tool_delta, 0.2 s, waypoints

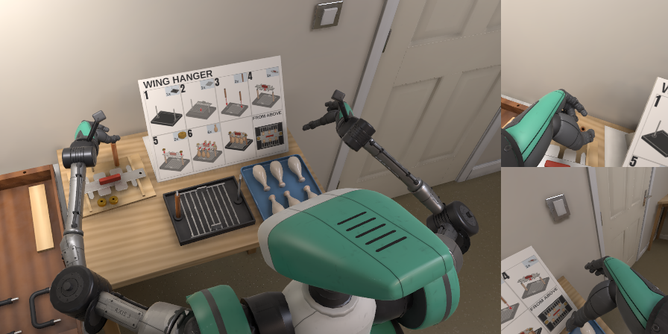R 266 959 1021, -60 65 47, 62 1 79, 96, tips 15 -12 123, 21 106 124, 4 106 125, -13 107 122, -28 104 102. L -304 1018 967, 49 64 59, 77 0 -64, 17, tips 15 -25 124, 15 -69 126, 6 -44 74, -10 -40 66, -21 -39 59. Base. Camera 1166, 6 76 65, 100 -8 0

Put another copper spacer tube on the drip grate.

R500499499500500500500i500500500r500500500 L490496509502500500501t500499500i500500500m500500500r500500499l500500500 B500500500
